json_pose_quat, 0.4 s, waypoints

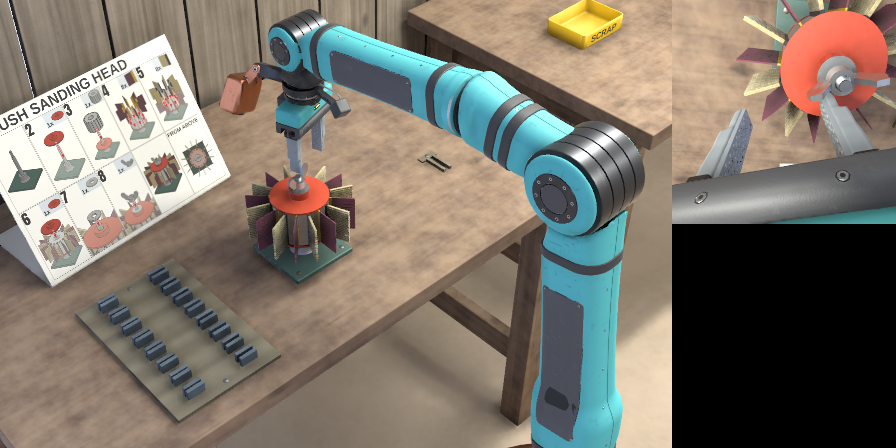R 662 67 977, 0 0 -100, -41 91 0, 62. Camera -521 830 2025, 62 -43 -65, -59 -81 -3
{"arm": {"position": [0.662, 0.067, 0.977], "rotation": [0.002, 0.209, -0.978, -0.001], "gripper": 0.062}}

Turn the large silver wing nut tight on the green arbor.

{"arm": {"position": [0.627, 0.073, 0.977], "rotation": [0.000, 0.285, -0.959, -0.001]}}
